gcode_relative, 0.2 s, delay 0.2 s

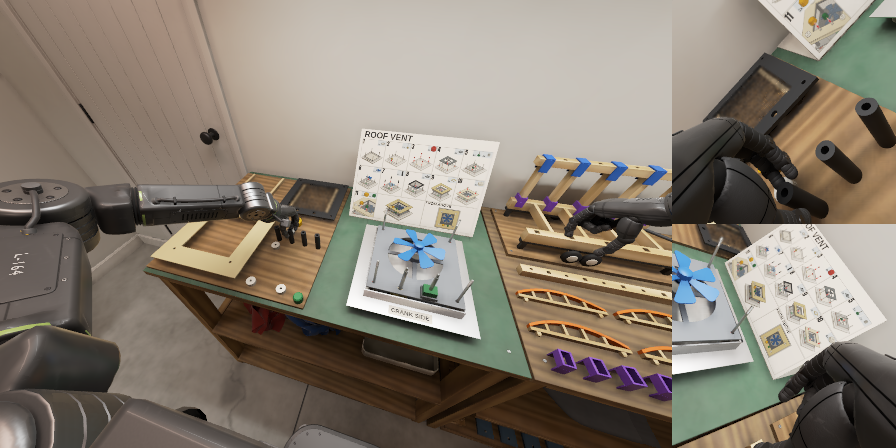R 541 -362 226, -1 0 -100, 82 58 0, 24, tips 13 14 105, 13 65 106, 5 37 62, -8 33 56, -18 32 50. L 571 286 58, 0 0 -100, -99 13 0, 24, tips 13 -21 104, 20 -58 106, 5 -57 105, -9 -34 56, -18 -33 50. Base. Camera 134 21 542, 71 19 -68, 26 -97 0

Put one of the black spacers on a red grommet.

T1 G91 G1 X0.0 Y0.0 Z0.0 A0.0 B0.0 C0.0 S24.4
T2 G91 G1 X0.9 Y0.5 Z-1.9 A-0.5 B-0.1 C-0.5 S13.3
T2 M100 (index) 0.0 0.9 0.1
T2 M100 (middle) 0.0 1.6 -0.7
